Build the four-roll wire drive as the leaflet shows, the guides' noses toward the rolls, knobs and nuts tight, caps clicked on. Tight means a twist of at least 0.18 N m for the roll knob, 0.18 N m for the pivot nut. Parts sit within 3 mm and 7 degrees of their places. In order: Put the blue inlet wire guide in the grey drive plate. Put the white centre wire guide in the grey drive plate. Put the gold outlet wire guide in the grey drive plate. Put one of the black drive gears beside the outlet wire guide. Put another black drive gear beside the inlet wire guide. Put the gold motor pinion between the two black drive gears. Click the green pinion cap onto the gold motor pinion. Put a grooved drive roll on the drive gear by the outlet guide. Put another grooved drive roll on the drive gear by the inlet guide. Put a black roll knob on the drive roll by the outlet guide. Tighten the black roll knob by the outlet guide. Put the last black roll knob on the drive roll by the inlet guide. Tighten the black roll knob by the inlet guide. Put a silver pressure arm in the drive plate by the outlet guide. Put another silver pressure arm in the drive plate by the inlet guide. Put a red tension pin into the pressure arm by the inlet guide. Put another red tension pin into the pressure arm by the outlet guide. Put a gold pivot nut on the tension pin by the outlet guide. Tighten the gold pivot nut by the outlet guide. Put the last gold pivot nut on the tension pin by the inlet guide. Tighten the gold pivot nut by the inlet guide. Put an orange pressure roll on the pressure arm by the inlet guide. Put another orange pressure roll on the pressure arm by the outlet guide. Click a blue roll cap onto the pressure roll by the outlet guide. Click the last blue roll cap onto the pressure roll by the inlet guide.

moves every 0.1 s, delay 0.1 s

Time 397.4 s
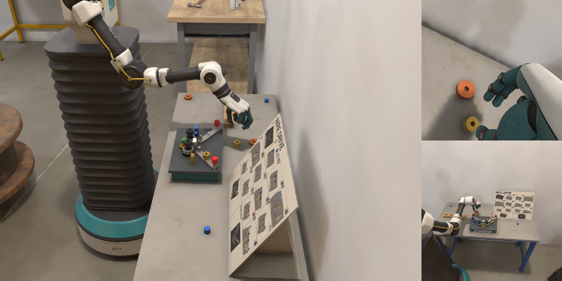C535 R525701568500600500595500468034t515522624i523571626m506571625r490540566l479540559e425661596

hold
R498509496
R497521494
R497533494500499500500
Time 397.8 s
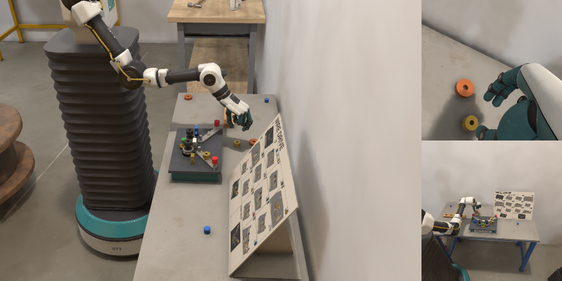C535 R524704567500600500595500468034t515522624i523571626m506571625r490540566l479540559e425661596

R498537496
R498533498499499500500
R498525500
R499513501
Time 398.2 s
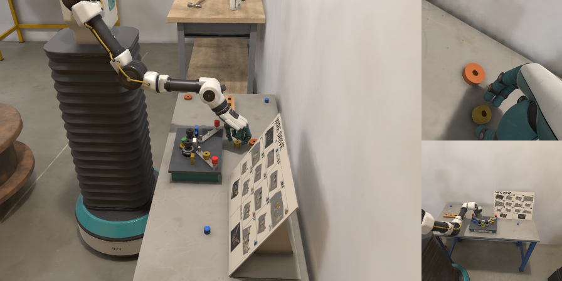C535 R524718565500600500595500469034t515522624i523571626m506571625r490540566l479540559e425661596

hold
hold
hold
Rt500504500i500495500m500495500
hold
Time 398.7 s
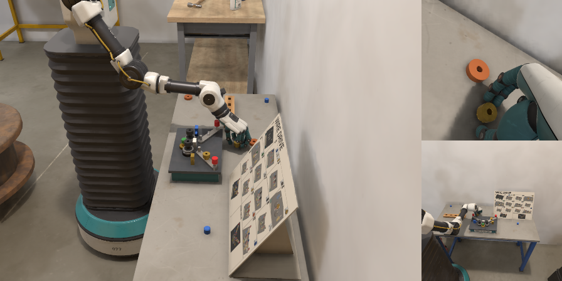C535 R524720565500600500595500469034t515522624i523571626m506571625r490540566l479540559e425661596

Rt500504500i500494500m500495500
Rt500503500i500494500m500495500
Rt500503500i500494500m500495500
Rt500504500i500499499m500495500
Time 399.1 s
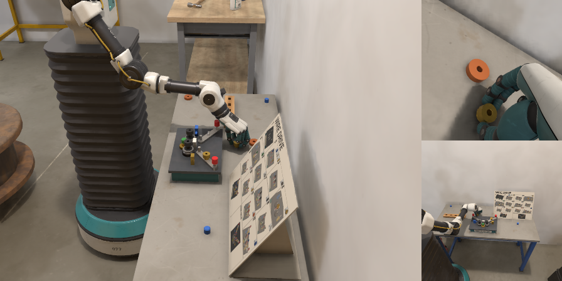C535 R524720565500600500595500469023t515526624i524564626m506564625r490540566l479540559e425661596

Rt500499500i500500499m500495500
Rt501501500i500497500m500499500
Rt501506499i499494500m500498499
Rt501511498i499493499m500497498r500500497l500500497
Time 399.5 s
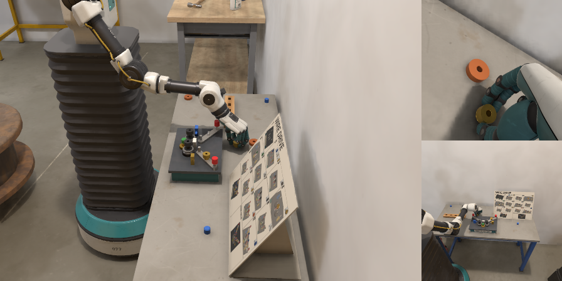C535 R524720565500600500595500469021t515525624i524563626m506560626r490540566l479540559e425661596

R499492501
R498481501t501512498i499493498m500496499r500500497
R497465499501494499500r500500497l501501498
R493453499501483500500l501501498
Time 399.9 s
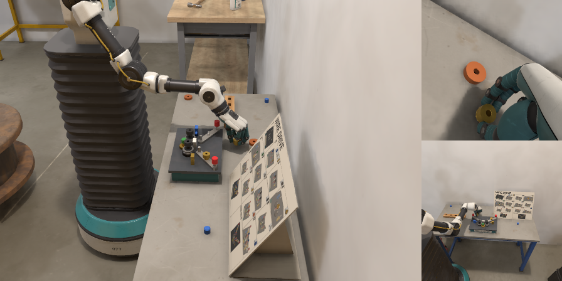C535 R524718565500600500595500469019t515527625i524562626m506560625r490540563l479540556e424662596

R486449498500473500500t501512497i499492498m500495498r500500497l500501498
R479451498500466500500t501513496i499492497r500500497l500500498
R471460497500463500500t501515496i498491497m499494497l500500498
R462470496501462500500i498491497r500501498l500501498
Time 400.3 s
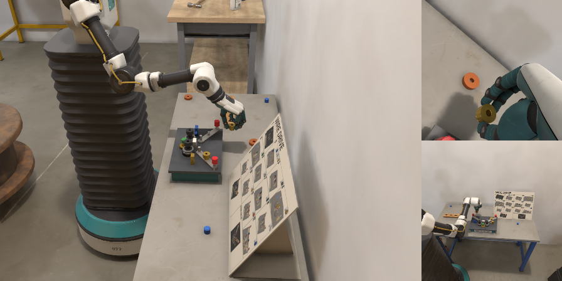C535 R519700564500600500600500500018t514527625i524562626m507560626r490540559l479541554e419662586

R456482496501464500500t502514496l500501498
R455492495501467500500m500495498r500501498
R462503496501474500500
R474511498501484500500
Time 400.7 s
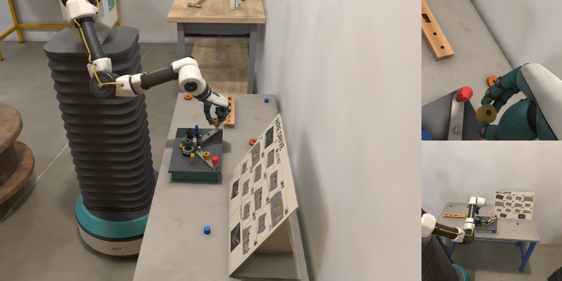C535 R503692562501600500588500547018t514528624i524562626m506560625r490541557l478542551e406658567

R486513500501492501500r499502499
R495507501
hold
hold
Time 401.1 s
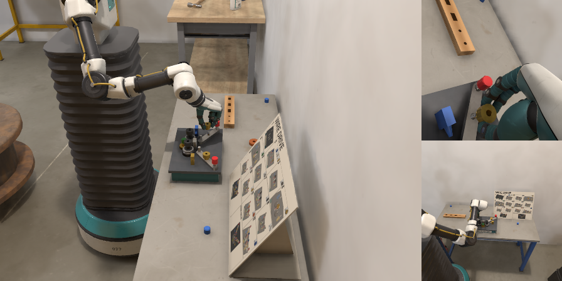C535 R496697561500600500580500560018t514528624i524562626m506560625r490543556l478542551e401657563

hold
hold
R501500502
R502502503
R503503504
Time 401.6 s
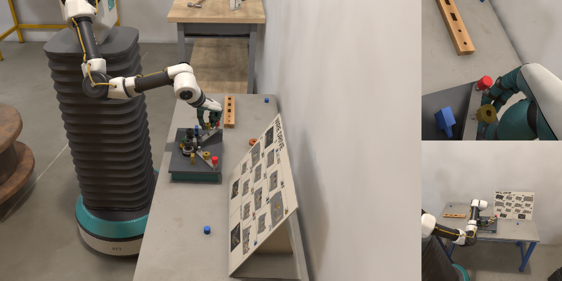C535 R496697561500600501580500560018t514528624i524562626m506560625r490543556l478542551e402657563

R502503503
R500504501
R499505501
R499505501
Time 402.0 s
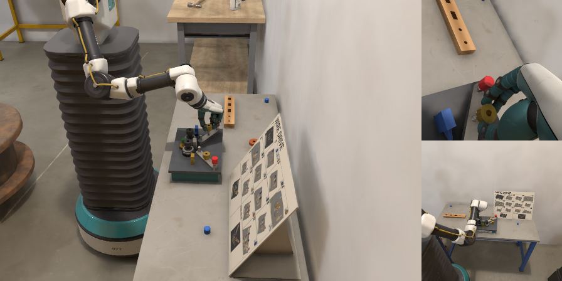C535 R497699562500600501580500560018t514528624i524562626m506560625r490543556l478542551e403658565

R500504501
R500504501
R499504501
R499504501
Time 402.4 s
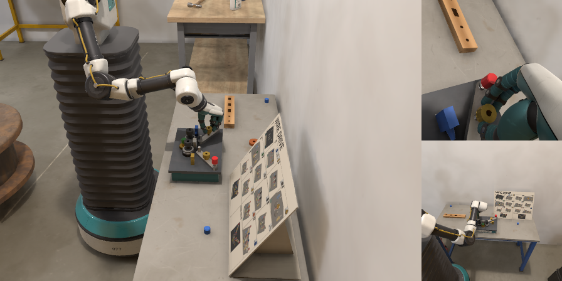C535 R497702562500600501580500560018t514528624i524562626m506560625r490543556l478542551e403658565

R499503501
hold
R499500501
hold
hold
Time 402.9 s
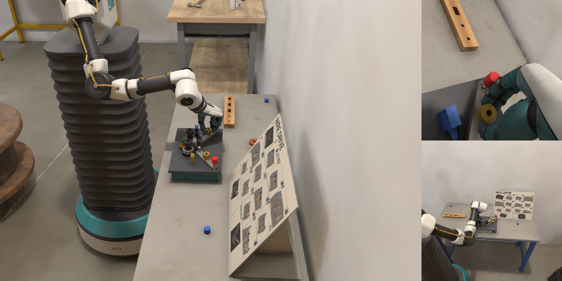C535 R497703562500600501580499560018t514528624i524562626m506560625r490543556l478542551e403659566

R500500501500505500500t502516496i498489497
R500500501499514500500t503517495i498489496
R499500500499530500500
R499500500500544500500
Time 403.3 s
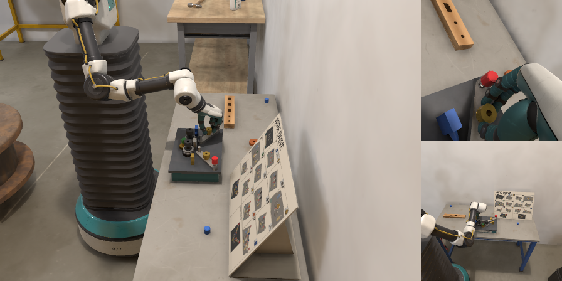C535 R497703562500600500587500549018t514528624i524561626m506559625r490543556l478542551e401659567

R499500500500553499500
R499500500500555499500
R499500500499556500500
R499500500499558500500
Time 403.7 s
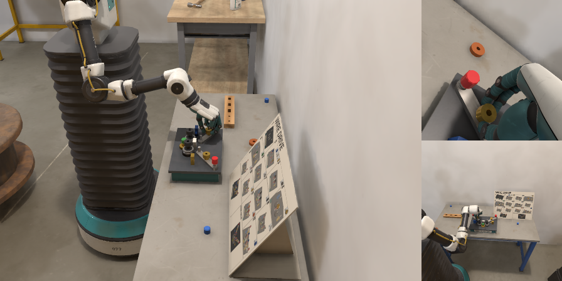C535 R497703561501600501598499481018t514528624i524562626m506559625r490543556l478542551e395667578

R499500500499560500500
R499500500499562500500
R499500500499562501500
R499500501499563501500
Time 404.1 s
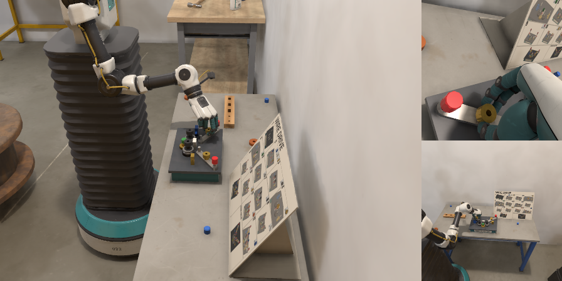C535 R496703561501600500553500415018t514527624i524561626m506559625r490543556l478542551e403671598

R499500501499564500500
R499499501499564500500
R499499501499554501500
R499499501499532501500
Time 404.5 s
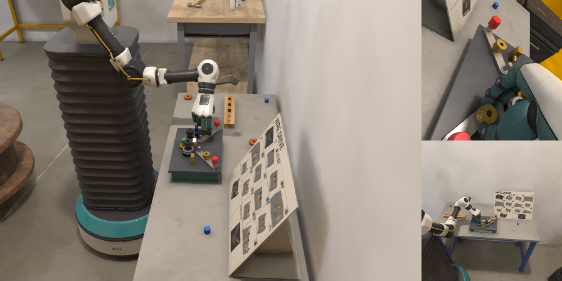C535 R496703561501600500470500405018t513527624i524561625m506559625r490543556l478542551e422664606

hold
R499499500
R499499500500501500500
Rt506517496
